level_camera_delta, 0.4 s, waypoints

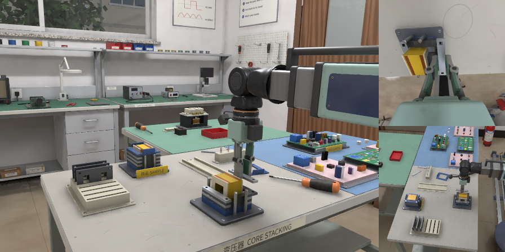R 140 260 753, 0 100 0, 86 0 52, 15. Base. Camera 343, 0 19 98, 100 -2 0

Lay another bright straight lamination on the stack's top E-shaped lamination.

R498514489500499500494 B500500500
